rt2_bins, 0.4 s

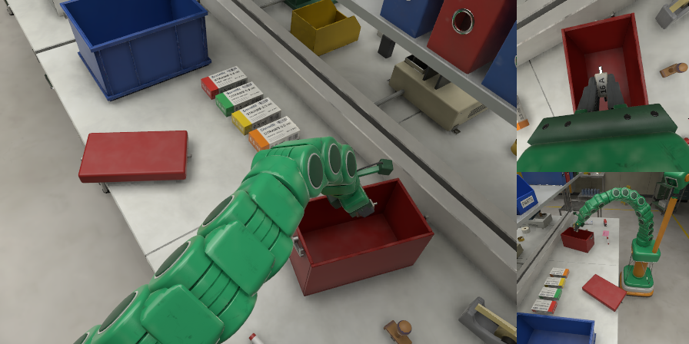R 778 142 209, 52 -16 -84, -28 -96 0, 19. Camera 275 -160 992, 36 51 -78, 84 -55 2

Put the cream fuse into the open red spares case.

0 144 122 123 127 128 127 255
